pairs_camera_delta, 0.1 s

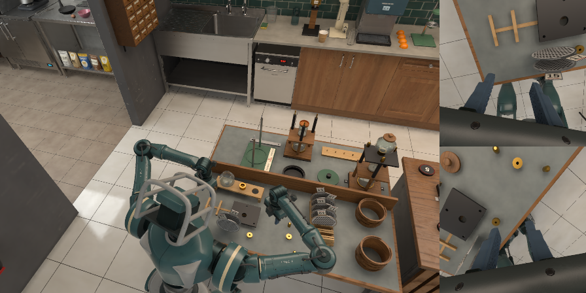R 257 342 1348, 5 69 73, 51 61 -61, 38. L -63 229 1444, 5 68 73, 74 46 -49, 53. Base. Camera 1480, -5 -69 -73

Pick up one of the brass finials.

R: position x=+32 y=+13 z=+45 rotation rx=+0.5 ry=+0.5 rz=+0.1 | L: position x=+42 y=+24 z=+23 rotation rx=+0.2 ry=-2.6 rz=-3.1 grip=+5 | base forward=+0 left=+0 turn_left=+0.0
